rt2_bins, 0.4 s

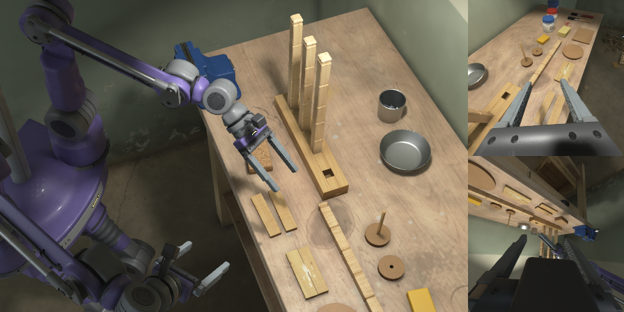R 496 -107 242, 9 82 -57, -99 12 0, 80. L 547 180 171, 76 -21 -62, -24 -97 4, 60. Camera 860 -608 1451, -28 51 -81, 90 43 -4

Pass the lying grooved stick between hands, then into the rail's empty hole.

0 128 128 128 128 128 128 0 189 98 97 136 125 91 64
